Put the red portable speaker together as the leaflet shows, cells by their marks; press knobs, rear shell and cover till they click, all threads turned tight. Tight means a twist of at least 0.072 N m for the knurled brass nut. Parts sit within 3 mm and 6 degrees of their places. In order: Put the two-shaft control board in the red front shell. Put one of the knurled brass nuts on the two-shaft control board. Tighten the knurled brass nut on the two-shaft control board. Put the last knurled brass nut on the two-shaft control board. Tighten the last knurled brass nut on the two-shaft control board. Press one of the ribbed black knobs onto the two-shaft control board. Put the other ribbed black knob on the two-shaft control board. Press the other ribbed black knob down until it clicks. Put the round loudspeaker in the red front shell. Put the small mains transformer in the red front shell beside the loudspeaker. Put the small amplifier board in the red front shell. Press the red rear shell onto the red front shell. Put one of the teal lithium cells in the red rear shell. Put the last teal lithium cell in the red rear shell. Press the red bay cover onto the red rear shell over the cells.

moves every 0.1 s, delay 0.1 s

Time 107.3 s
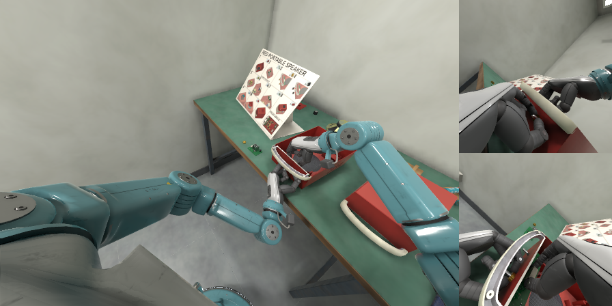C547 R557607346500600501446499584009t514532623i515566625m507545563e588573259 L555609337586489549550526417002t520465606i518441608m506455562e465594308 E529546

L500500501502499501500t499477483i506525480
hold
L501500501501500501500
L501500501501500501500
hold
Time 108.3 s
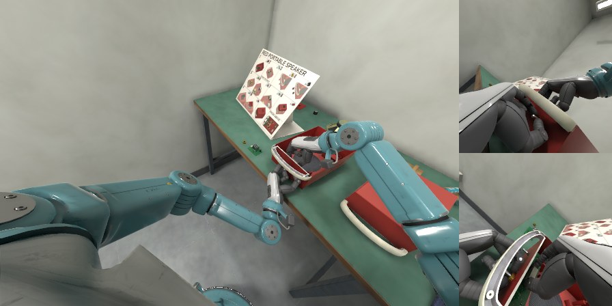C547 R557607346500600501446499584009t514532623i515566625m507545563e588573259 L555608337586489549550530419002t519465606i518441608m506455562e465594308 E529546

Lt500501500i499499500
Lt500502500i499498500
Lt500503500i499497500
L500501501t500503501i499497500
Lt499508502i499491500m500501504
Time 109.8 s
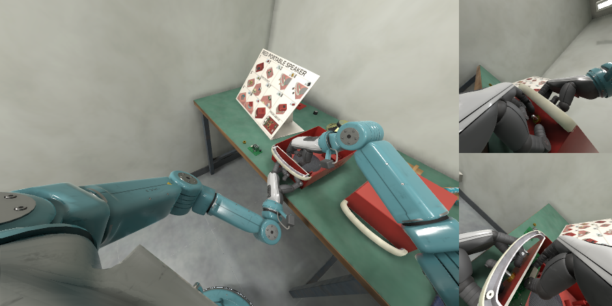C547 R557607346500600501446499584009t514532623i515566625m507545563e588573259 L555608337586489549550530419014t517473605i517431606m506456570e465594308 E529546

Lt500504501i500498501m500500505
hold
Li500498502m500500505
hold
Lt499502501
Li500499500
Lt499502501
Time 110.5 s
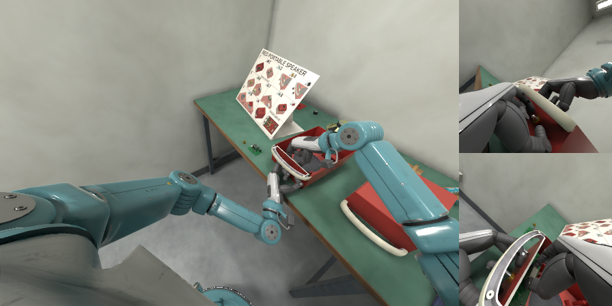C547 R557607346500600501446499584009t514532623i515566625m507545563e588573259 L555608337586489549550530419018t517476606i517429608m506456574e465594308 E529546

hold
hold
Li500500499
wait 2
L501500501494500497500t500502500
L501500501488501493500
L501501500486501492500i500500501
L501501500486501492500
L501501500485502492500i500501500
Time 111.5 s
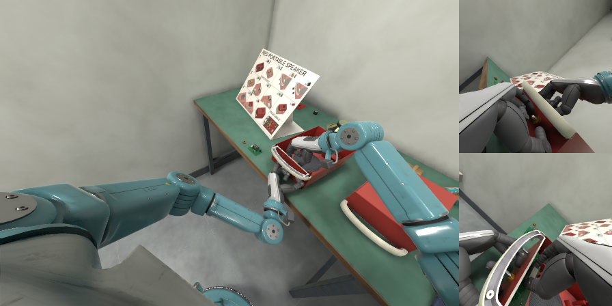C547 R557607346500600501446499584009t514532623i515566625m507545563e588573259 L556608337586489550551512415020t516478606i517429608m506456574e464595307 E529546

L500501501485502492500e496500502
L500501501486502492500t500500501
L500500501486501492500t500499500
L500500500485501492500
L501501500485502492500t500499500
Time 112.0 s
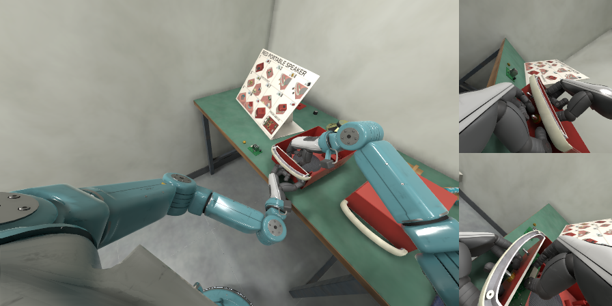C547 R557607346500600501446499584009t514532623i515566625m507545563e588573259 L556608337586489550547481414019t517477607i517430607m506456574e461595308 E529546

L500501500486502492500
L500500501487502492500e495499503
L500500501492501495500
hold
Lt504500500
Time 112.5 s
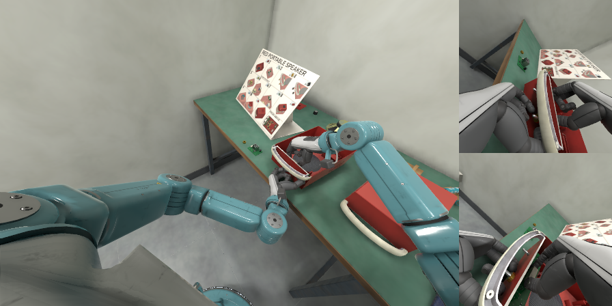C547 R557607346500600501446499584009t514532623i515566625m507545563e588573259 L556609337586489550541459419018t514477606i517430607m506456574e459596308 E529546

L500499501499500500500
hold
Lt505500499
Lt504497500i500502500
Lt504495500i501505500
hold
L500500502500500500500t503497500i500505500
Lt503498500i500505500
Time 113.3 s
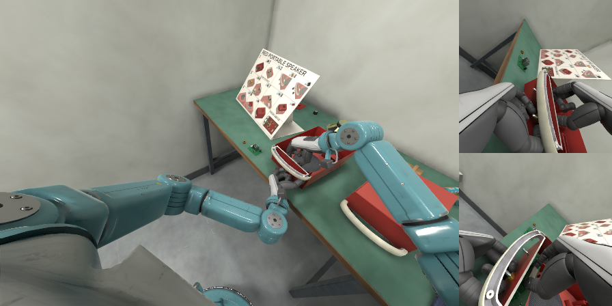C547 R557607346500600501446499584009t514532623i515566625m507545563e588573259 L556608337586489549541459419012t515473606i518434607m506456574e459596308 E529546

L501501500
Lt502498500i500505500
Lt502497500i501505500
Lt502497500i500499500
Lt502496500
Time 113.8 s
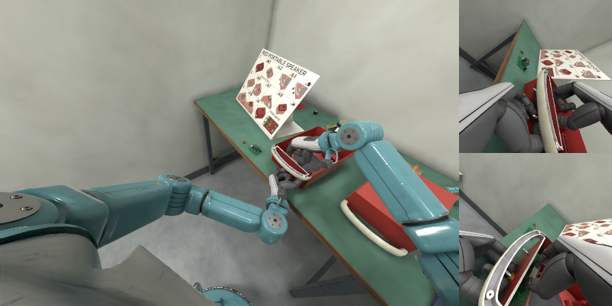C547 R557607346500600501446499584009t514532623i515566625m507545563e588573259 L556609337586489550542459419006t516469606i518440608m506456574e459596308 E529546

Lt501496500
L500501501500500500500
Lt501497500
L500501501
Lt500498500
Lt500498498i500504499
Lt501488492i502513493m500500497
Lt503480486i505521487
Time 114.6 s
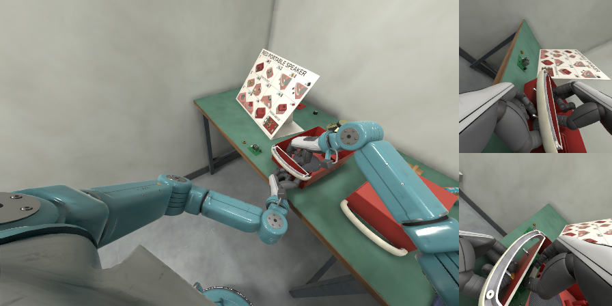C547 R557607346500600501446499584009t514532623i515566625m507545563e588573259 L556608337586489550541459419001t518464606i518439607m506456574e459596308 E529546

Lt503477484i505522485m500500497
Li505523484m500500497
Lt503476483m500500497
Lm500500497
Lm500500497
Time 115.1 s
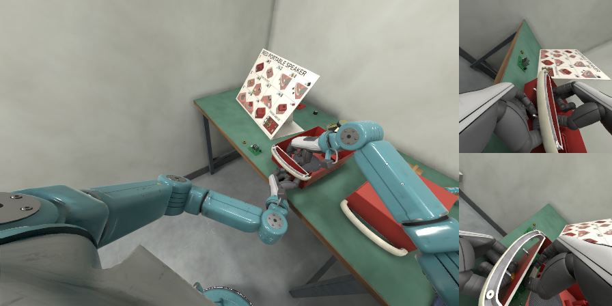C547 R557607346500600501446499584009t514532623i515566625m507545563e588573259 L556609337586489550541459419000t518463606i518439608m506456569e459596308 E529546

hold
Lm500500497
hold
Lm500500497
hold
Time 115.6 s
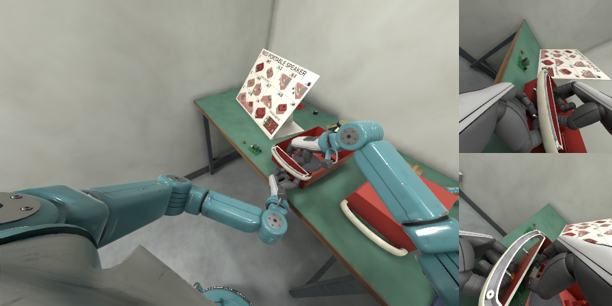C547 R557607346500600501446499584009t514532623i515566625m507545563e588573259 L556609337586489550541459419000t518463606i518439608m506456565e459596308 E529546

hold
L501500501501500500500m500499499
L501501501502500501500
L500501501503500502500
L500500501503500502500
L500500502503499502500
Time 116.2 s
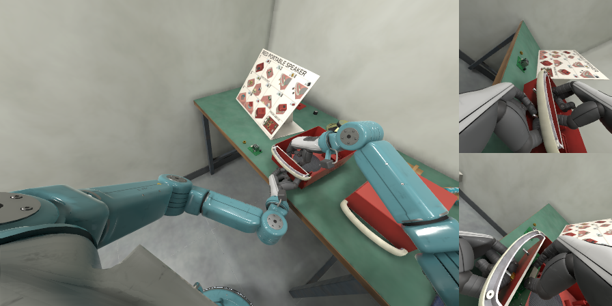C547 R557607346500600501446499584009t514532623i515566625m507545563e588573259 L556609336586489549542462418001t518463606i518439608m506455563e459596308 E529546

L501500502504499502500
L501500502504499502500
L500500502504500502500
L500500502503500502500
L500500502503499502500
